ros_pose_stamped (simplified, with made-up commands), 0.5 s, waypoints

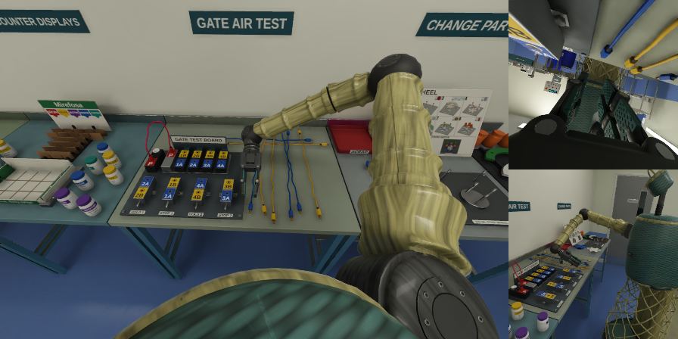R 520 -253 82, -78 49 -38, -53 -85 0, 28. Base. Head -30 46. Camera 120 -42 670, 60 -35 -72, -50 -87 0
pose: {position: {x: 0.5201, y: -0.2534, z: 0.0820}, orientation: {x: -0.799, y: 0.230, z: 0.534, w: 0.156}}
gripper: {position: 0.0278}
base: {forward: 0.0000, left: 0.0000, turn_left: 0.000}
head: {pan: -0.525, tilt: 0.808}

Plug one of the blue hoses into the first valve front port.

pose: {position: {x: 0.5144, y: -0.2579, z: 0.0525}, orientation: {x: -0.768, y: 0.243, z: 0.565, w: 0.181}}
base: {forward: -0.0001, left: 0.0000, turn_left: -0.001}
head: {pan: -0.523, tilt: 0.807}
